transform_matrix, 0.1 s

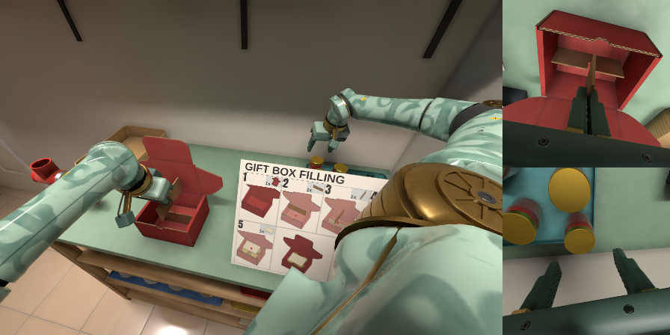R 332 -684 135, 23 -19 -95, 74 67 4, 68. L 531 -159 147, 17 -30 -94, 87 49 0, 2. Base. Head -48 42. Camera 121 -63 582, 50 -55 -67, -74 -67 0
right matrix: -0.632 0.740 0.231 0.332 0.716 0.671 -0.194 -0.684 -0.299 0.042 -0.953 0.135; gripper: 0.068
left matrix: -0.456 0.873 0.171 0.531 0.821 0.487 -0.297 -0.159 -0.343 0.005 -0.939 0.147; gripper: 0.002
base: 0.000 0.000 0.000
head: -0.839 0.732

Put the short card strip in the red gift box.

right matrix: -0.661 0.709 0.246 0.331 0.666 0.705 -0.242 -0.688 -0.345 0.004 -0.938 0.123
left matrix: -0.456 0.874 0.170 0.531 0.821 0.487 -0.298 -0.159 -0.343 0.004 -0.939 0.147; gripper: 0.000
